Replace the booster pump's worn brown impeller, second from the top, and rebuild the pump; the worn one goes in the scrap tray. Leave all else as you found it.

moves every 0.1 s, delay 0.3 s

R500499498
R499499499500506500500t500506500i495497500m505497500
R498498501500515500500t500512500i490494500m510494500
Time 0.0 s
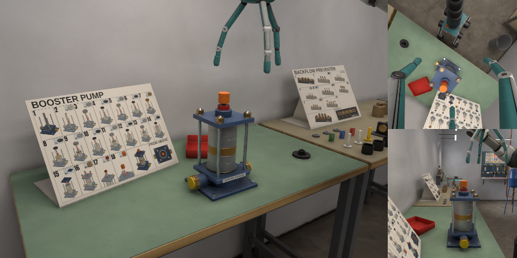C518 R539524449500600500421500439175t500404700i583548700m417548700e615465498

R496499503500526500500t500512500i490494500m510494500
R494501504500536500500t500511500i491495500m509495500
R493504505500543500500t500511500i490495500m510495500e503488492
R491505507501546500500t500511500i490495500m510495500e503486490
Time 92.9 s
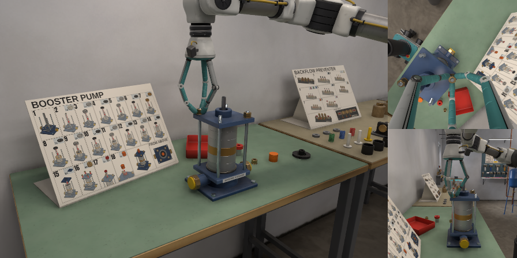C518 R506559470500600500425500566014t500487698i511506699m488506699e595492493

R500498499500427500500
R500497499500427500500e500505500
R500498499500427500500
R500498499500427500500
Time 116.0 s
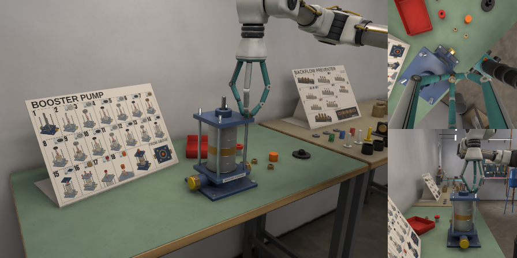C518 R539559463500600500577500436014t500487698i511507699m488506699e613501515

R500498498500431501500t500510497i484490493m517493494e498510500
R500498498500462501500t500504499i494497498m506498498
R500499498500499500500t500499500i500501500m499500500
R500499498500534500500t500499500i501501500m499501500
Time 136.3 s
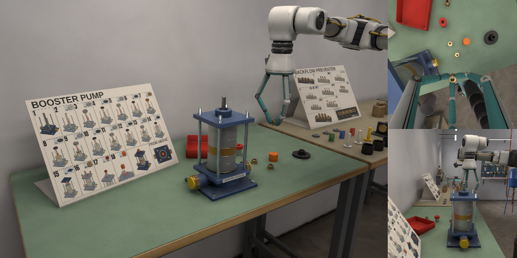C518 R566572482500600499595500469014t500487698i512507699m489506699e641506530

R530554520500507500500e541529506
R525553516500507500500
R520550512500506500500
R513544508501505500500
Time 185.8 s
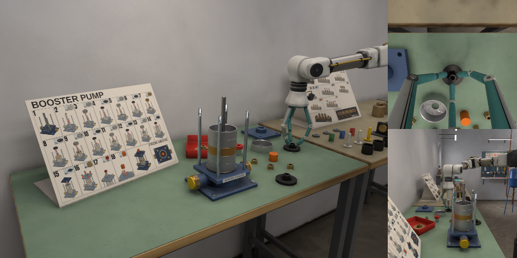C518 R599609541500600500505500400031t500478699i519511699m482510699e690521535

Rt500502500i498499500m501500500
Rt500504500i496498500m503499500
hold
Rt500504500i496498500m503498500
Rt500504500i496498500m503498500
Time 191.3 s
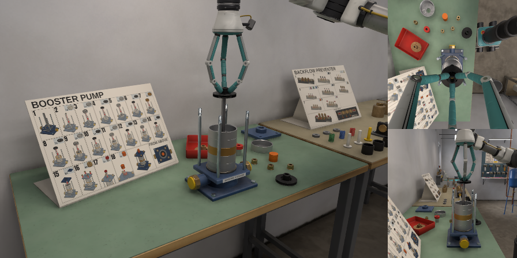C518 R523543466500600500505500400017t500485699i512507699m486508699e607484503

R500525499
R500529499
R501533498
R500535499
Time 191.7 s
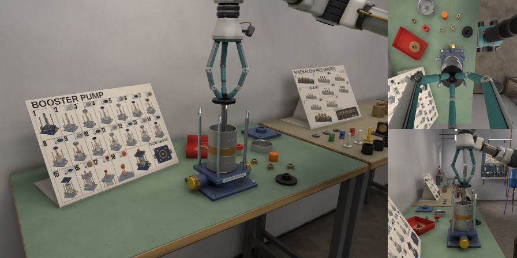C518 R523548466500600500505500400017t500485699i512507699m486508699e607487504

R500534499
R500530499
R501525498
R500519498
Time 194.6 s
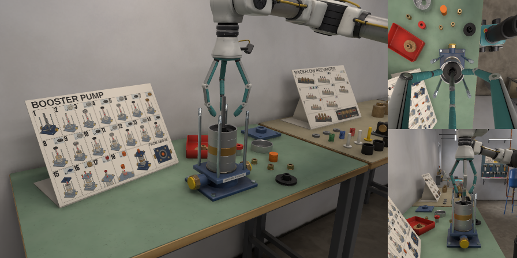C518 R523557466500600500505500400063t500462699i533519699m468519699e606494506

R509480514
R516491524
R521501533e525503524
R527510542e532509531
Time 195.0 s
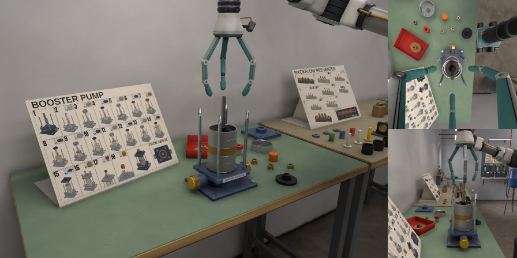C518 R524543467500600500505500400095t500446699i547527699m454527699e607486504

R531517548e538511534
R534523552
R535527553
R534530553
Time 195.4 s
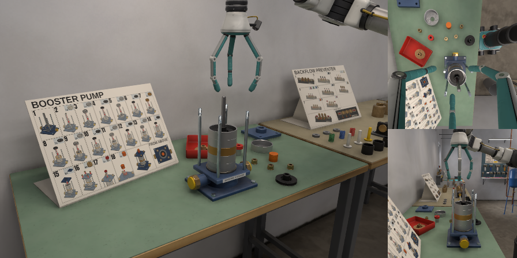C518 R531544479500600500505500400095t500446699i547527699m454527699e614486511

R534533552
R533535551e543523525
R532537549e542524522
R531539548e541524519
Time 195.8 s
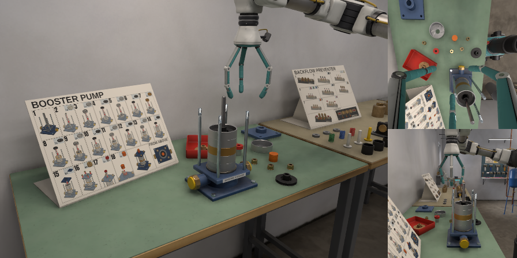C518 R543553498500600500505500400095t500446699i547527699m454527699e629492523

R530542547e537526516
R529545546e537527514
R528548543e533527511
R526551539e531529509
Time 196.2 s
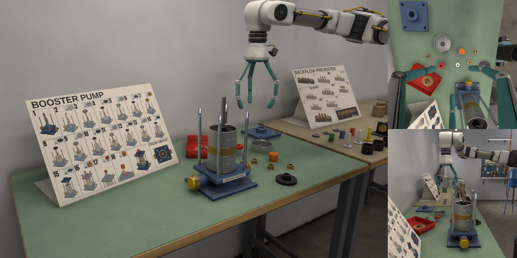C518 R554566515500600499505499400095t500446699i547527699m454527699e643500530

R523553536e525528506
R519554529e520528504
R514551522e514526502
R509545513e509523501
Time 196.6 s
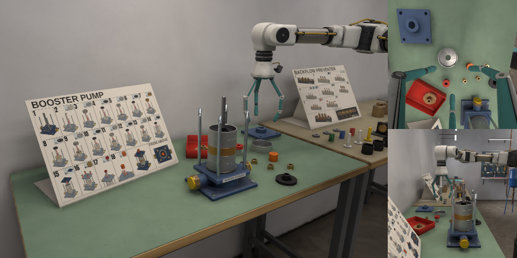C518 R564583530501600499505499400095t500446699i547527699m454527699e654509534

R505536506e505518500
R502522502
hold
hold
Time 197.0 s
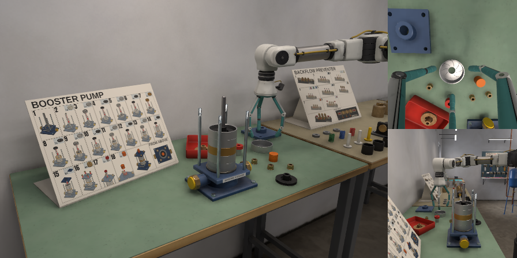C518 R568600538501600499505499400095t500446699i547527699m454527699e659518535

hold
R500499498
hold
R500502498
R500506498500500501500
R500512498
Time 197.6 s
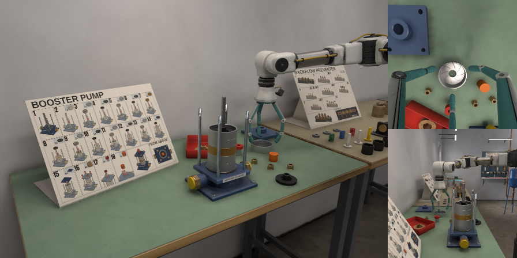C518 R569604538501600500505500400095t500446699i547527699m454527699e660520535

R500515498
R500516498
R500513499
R500509499
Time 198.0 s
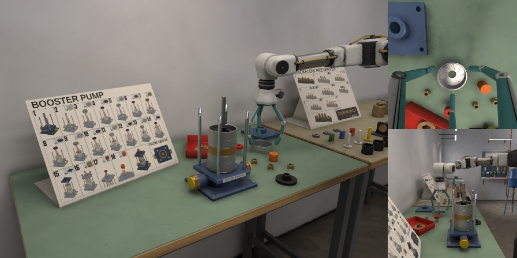C518 R569607538500600500505500400095t500446699i547527699m454527699e660522535

hold
R499501498
hold
Rt500505500i496497500m504497500
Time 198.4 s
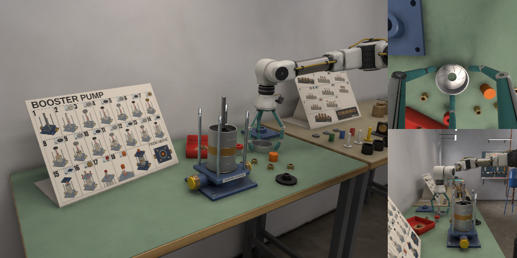C518 R569612538500600500505500400095t500446699i547527699m454527699e660524535

R500499499
Rt500505500i496497500m504497500
Rt500505500i495498500m504498500
Rt500505500i495498500m505498500
Rt500505500i495498500m504498500
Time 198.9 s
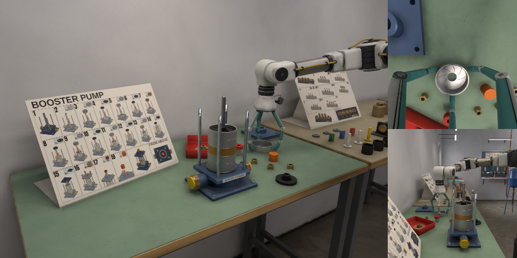C518 R569612538500600500505500400088t500450699i544525699m456525699e660525535

Rt500501500i499499500m501499500
Rt500508499i490494499m510494499
Rt500516498i480488497m520488497
Rt500521496i474485494m527485494
hold
Rt500520497
Ri475485495m525485495
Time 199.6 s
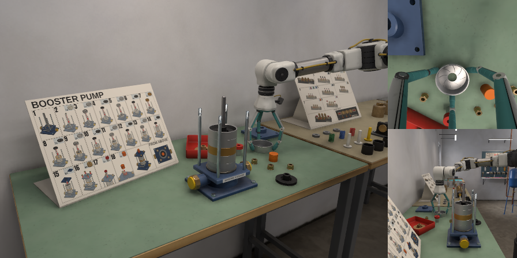C518 R569612538500600500505500400078t500455699i539523699m461523699e660525535

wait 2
R500491499
R499483498
R497471495
R495462491
R491453483e494478501
R485447476e487474499
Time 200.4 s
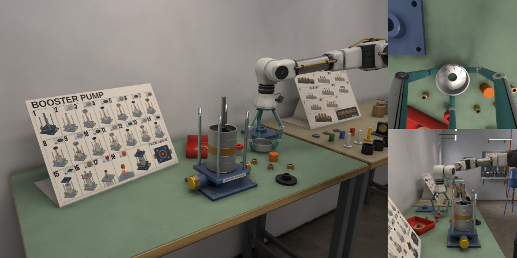C518 R569609538500600500505500400078t500455699i539523699m461523699e660524535

R481444468e480473497
R478443464e477473495
R476445461e473473493
R475447459
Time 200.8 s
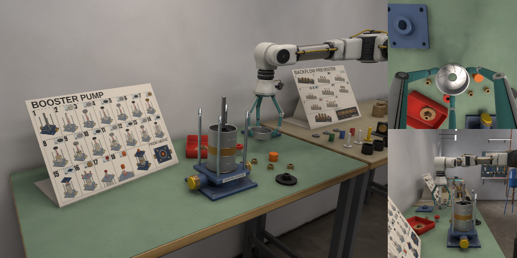C518 R565595532500600500505500400078t500455699i539523699m461523699e658517535

R473448457
R473450455
R472451454
R472453454
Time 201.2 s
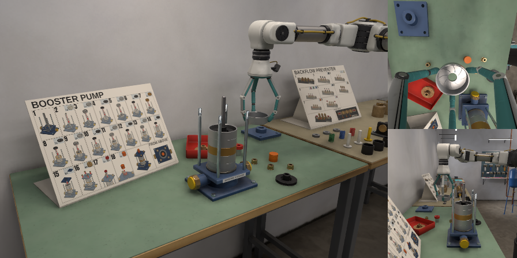C518 R557577520500600500505500400078t500455699i539523699m461523699e649508533

R472454453e465472480
R471455452i475484494m526486494
R471456451
R470458451
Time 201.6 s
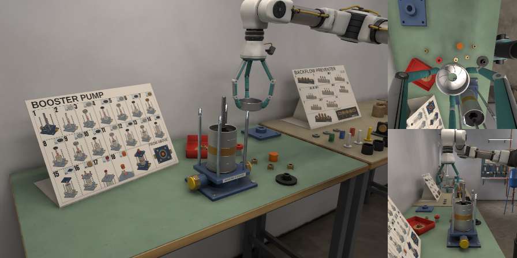C518 R548561505500600500505500400078t500455699i539523699m461523699e637500528

R469461450
R469464450e463479466
R471470451e465480465
R473476456
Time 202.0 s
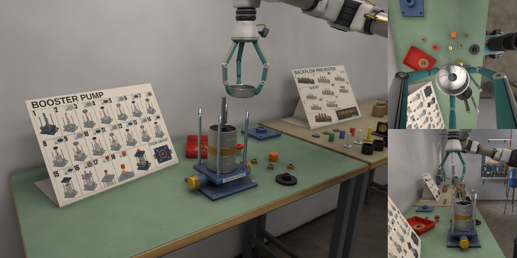C518 R537547489500600500505500400078t500455699i539523699m461523699e625490520

R478486462
R482495469
R487506478
R491512485
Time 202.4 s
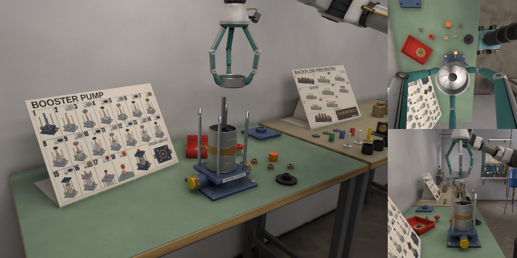C518 R528537473500600500505500400078t500455699i539523699m461523699e612483508

R496512492
hold
hold
hold
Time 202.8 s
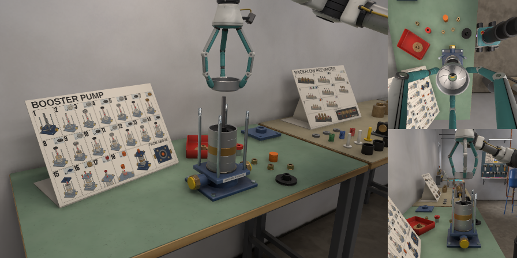C518 R523539467500600500505500400078t500455699i539523699m461523699e606484502

hold
R500502499
R500506500i474485495m525485495
R500508500
R500508500
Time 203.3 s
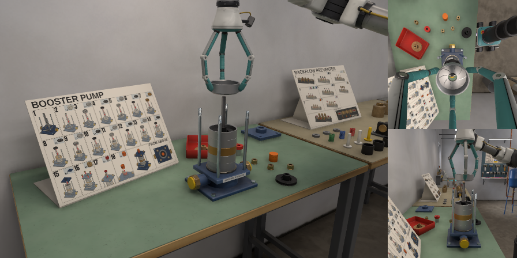C518 R523541466500600500505500400078t500455699i539523699m461523699e606485502

R500508499
R500510498e500502501
R500513498e500505502
R501518498e499508503
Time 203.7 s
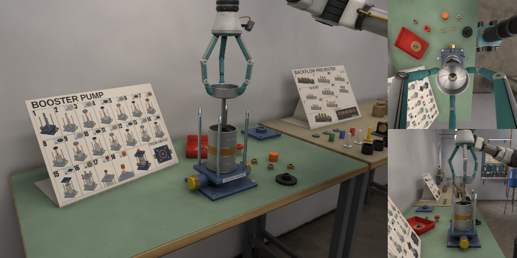C518 R523544467500600500505500400078t500456699i539523699m461523699e606486503

R501524498e499514505
R501529499e498515505
R500532499
R500532498
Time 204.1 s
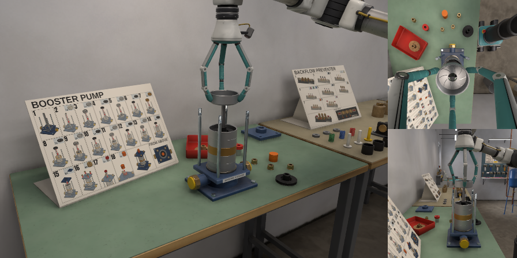C518 R523549466500600500505500400078t500456699i539523699m461523699e606488504

R500530499
R500525499
R500519499
R500513498
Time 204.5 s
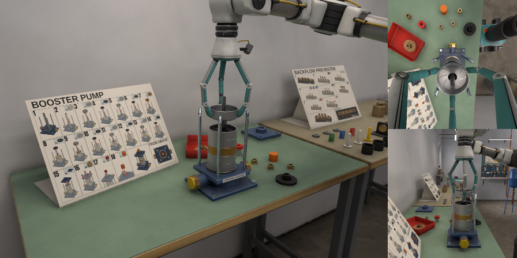C518 R523560466500600500505500400078t500456699i539523699m461523699e606493506

hold
hold
hold
hold
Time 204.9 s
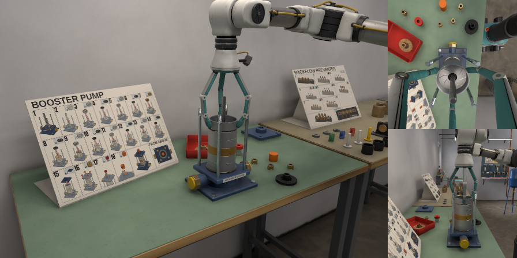C518 R523567466500600500505500400078t500456699i539523699m461523699e606498507

R500499499t500509499i486492498m513492498
Rt500499500i500500501m500500501
Ri501500500m499500500
Rt500499500i501501500m499501500
Rt500499500i501501500m499501500
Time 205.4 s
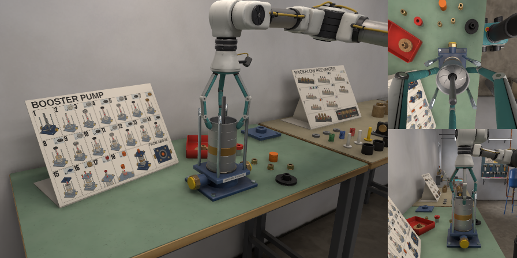C518 R523568466500600500505500400078t500455699i540523700m461523699e606498507

Rt500498500i502501500m498501500
Rt500496500i503501500m497501500
Rt500497500
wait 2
R500496498
R500489498t500499501
R500479498
R500469499
